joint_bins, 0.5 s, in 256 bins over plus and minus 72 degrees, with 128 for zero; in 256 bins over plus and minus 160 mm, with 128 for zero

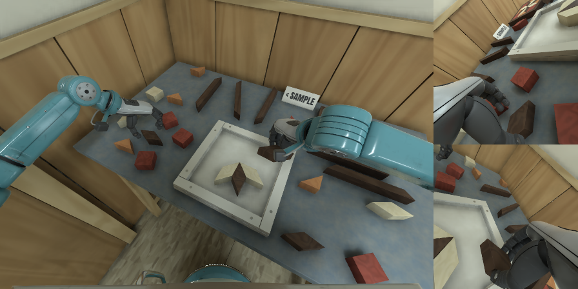R joints 56 48 -60 134 34 -90 64, 436 -167 103, 0 0 -100, 99 11 0, 29, tips 15 25 124, 21 71 125, 4 67 125. L joints 52 41 -42 86 72 -67 -27, 556 224 55, 0 0 -100, -60 80 0, 56, tips 15 -11 124, 21 -82 125, 4 -82 125. Torso joints 310. Base. Camera 142 0 518, 61 0 -80, 0 -100 0

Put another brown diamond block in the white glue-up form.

128 118 123 123 126 134 117 37 128 128 128 128 128 128 128 128 128 128 128 128 128 128 128 128 150 128 128 128 128 128 128 128 128 128 128 128 128 128
